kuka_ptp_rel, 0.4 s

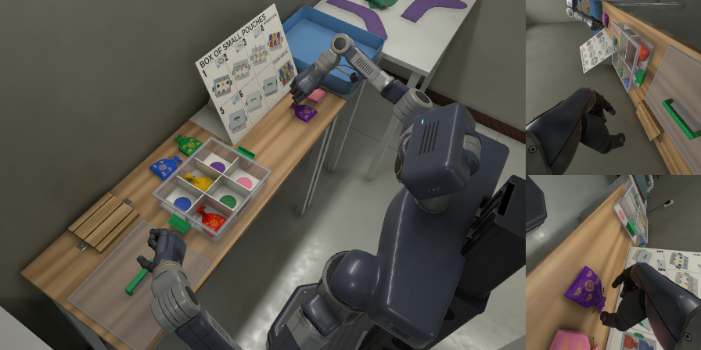R joints 66 80 -69 57 109 -88 -101, 540 -425 48, 34 -3 -94, 8 100 0, 32, tips 15 14 124, 15 79 125, 6 43 74, -10 40 66, -22 39 60. L joints 71 60 -33 100 91 -89 -91, 495 358 192, 81 8 -58, -10 100 0, 24, tips 15 -20 124, 15 -74 126, 6 -43 74, -10 -40 66, -21 -39 60. Torso joints 420. Base. Camera 97 636 1086, 28 -54 -79, -83 -55 9

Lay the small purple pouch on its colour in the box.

R: PTP_REL {A1 -0.04, A2 -0.06, A3 0.02, A4 0.27, A5 -0.07, A6 0.12, A7 0.26}
L: GRIP(24.0)
